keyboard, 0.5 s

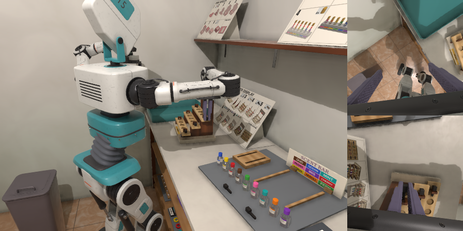R 184 455 1135, 0 100 0, -99 0 -13, 13. L -283 292 1368, 0 100 0, 98 0 -18, 128. Base. Camera 1407, 0 36 93, 100 1 0

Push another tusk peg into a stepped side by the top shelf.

R> a2 w12 x13
